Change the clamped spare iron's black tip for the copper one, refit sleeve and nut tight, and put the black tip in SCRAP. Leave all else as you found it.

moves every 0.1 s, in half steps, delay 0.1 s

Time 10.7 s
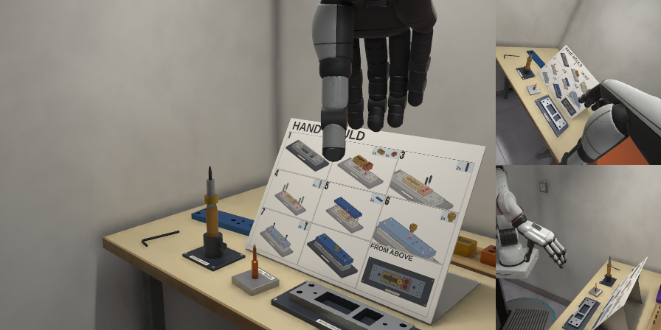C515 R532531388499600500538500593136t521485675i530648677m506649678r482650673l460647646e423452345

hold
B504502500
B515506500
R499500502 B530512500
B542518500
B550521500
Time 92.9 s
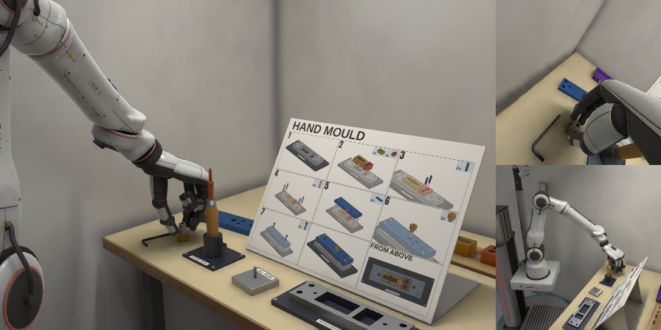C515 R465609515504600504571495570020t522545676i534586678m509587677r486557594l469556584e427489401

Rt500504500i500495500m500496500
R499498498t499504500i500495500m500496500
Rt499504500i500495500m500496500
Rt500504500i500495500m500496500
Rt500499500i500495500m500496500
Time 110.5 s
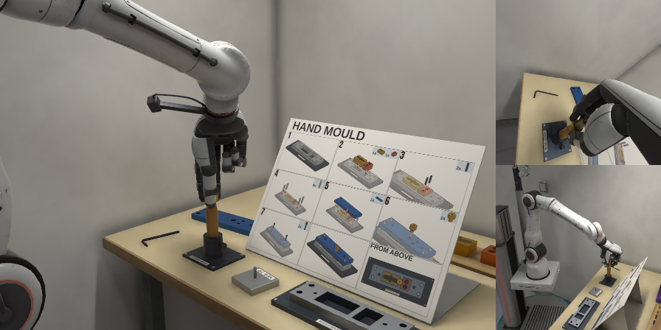C515 R484584492499600500501500600018t521546676i534583678m508586678r486558585l470558577e424487384

R501498496501550498500
R499498496499544498500r499501497l500501497
R499496498499542498500
R501496496499540498500t501512497r499502498
R501498496499538498500
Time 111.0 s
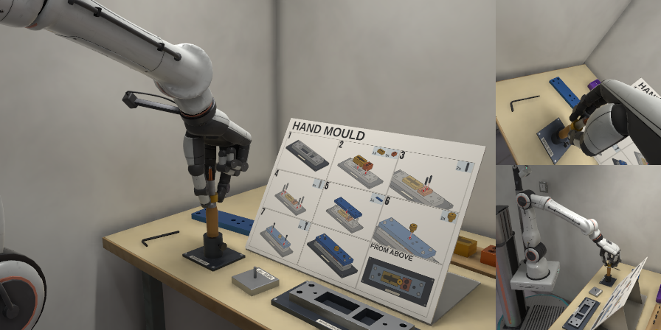C515 R484584493499600500544500590018t521546676i534583678m508586678r486559581l469559573e420487378

R499498496499538498500
R499498496498540499500
R501498496498542499500
R501498496498546499500
R501498496498552499500
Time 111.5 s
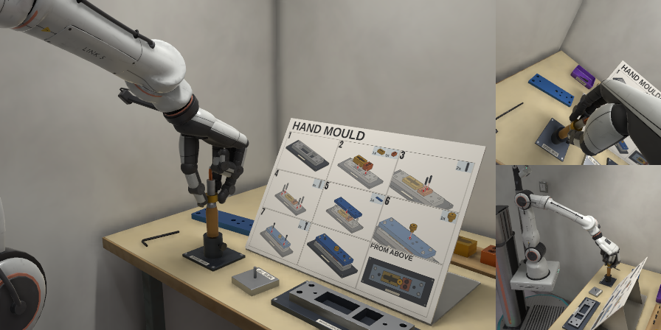C515 R484584493499600501574500567018t522546676i535583678m508586678r485560580l469559573e421487378

R501498496498562499500
R501498496498574501500
R501498498498584501500
R501498498498592499500
R499498498496596501500
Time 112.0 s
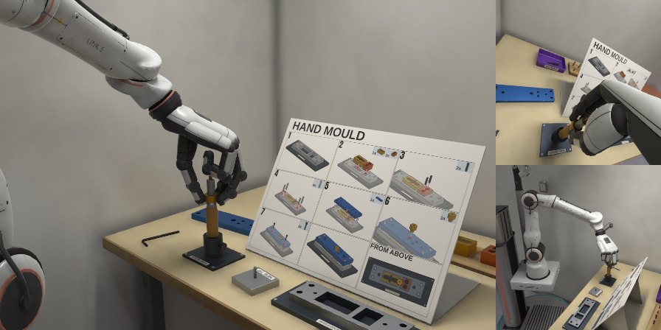C515 R484584493500600502600500506018t522546676i535583678m508586678r485560580l469559573e426488392

R499498498496600501500
R499500498496602501500
R499500496497604503500
R499498496499602504500
R498500499499592502500
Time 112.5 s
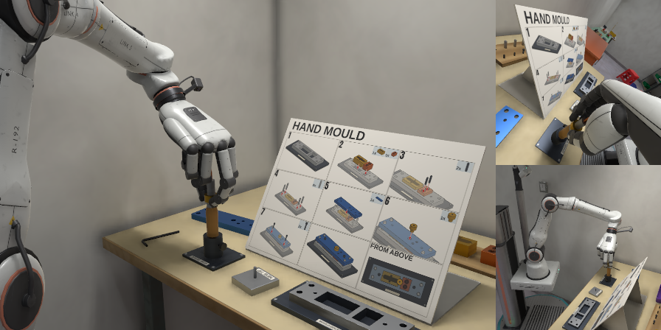C515 R485584493501600501561500421018t522545676i535583678m508585678r485560580l469559573e434496420

R498500499497574503500t500510498i498494498m500494498
R498498499499554504500t500503499i499498499m500498499
R497498497501536504500t500499500i500501500m500501500
R497500497501518502500t500498500i500501500
Rt500498500i500501500m500502500
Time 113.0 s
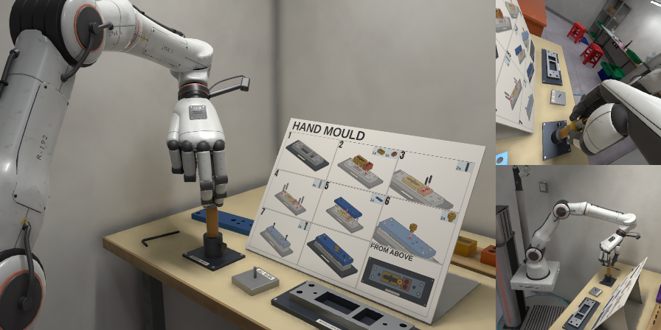C515 R485584493501600500509500400021t523544676i535585678m508587678r485560580l469559573e441502430

Rt500498500i500502500m500502500
Rt500496500i500503500m500504500
Rt500498500
R499498498500494500500t500500499i500502500
R499498498500480500500t500501500i499504500m500501500r500499502l501498503
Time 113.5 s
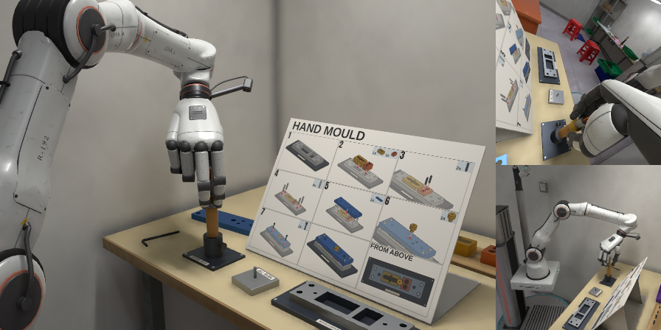C515 R484584493500600500509500400028t522540676i535588678m509591678r485560580l469559573e440502429

R499498498500464500500r501496505l500497504
R501496498500446500500t499500501r501498508l500497508
R499498498500426500500r501499506l500499505
R499496496501408498500r500500504
R499496496501400498500r499500503l501500502
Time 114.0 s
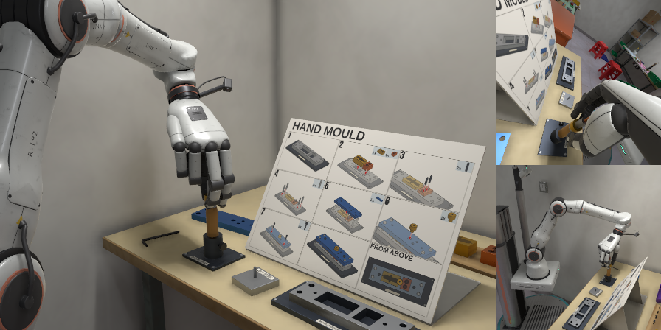C515 R484584493499600500556500417030t522541677i534592678m509592678r487558588l469556580e433495418

R499496498501396498500r499500503l501500502
R499496498501396498500r500500503l501500502
R499496496502396499500r500500503l501500502
R499496496502400499500r500500503l500500502
R499496496504406499500
